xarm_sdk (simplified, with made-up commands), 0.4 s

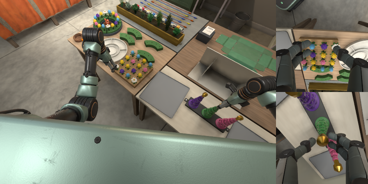R 382 -448 189, 0 0 -100, 51 -86 0, 27, tips 0 -23 145, 12 21 147, -12 21 147. L 556 230 229, 9 -7 -99, 59 81 -1, 50, tips 0 34 146, 12 -33 147, -12 -33 147. Base. Camera 115 5 815, 43 5 -90, 10 -99 0
right.set_servo_cartesian([382.3, -448.1, 188.6, 180.0, -0.1, 30.4])
right.set_gripper_position(182)
right.move_thumb(0.0, -22.7, 145.2)
right.move_index(11.5, 21.4, 146.5)
right.move_middle(-11.5, 21.4, 146.5)
left.set_servo_cartesian([556.4, 229.7, 229.0, -179.7, 6.6, 143.8])
left.set_gripper_position(336)
left.move_thumb(0.0, 34.2, 145.8)
left.move_index(11.5, -32.8, 146.6)
left.move_middle(-11.5, -32.7, 146.6)
base.move(0.0, 0.0, 0.0)

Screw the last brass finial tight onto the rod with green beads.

right.set_servo_cartesian([381.7, -449.1, 189.0, 180.1, -0.3, 83.5])
right.set_gripper_position(184)
right.move_thumb(0.0, -21.9, 145.1)
right.move_index(11.5, 21.5, 146.5)
right.move_middle(-11.5, 21.1, 146.4)
left.set_servo_cartesian([556.6, 229.7, 228.9, -179.7, 6.6, 143.9])
left.set_gripper_position(337)
left.move_thumb(0.0, 34.3, 145.8)
left.move_index(11.5, -32.5, 146.5)
left.move_middle(-11.5, -32.5, 146.5)
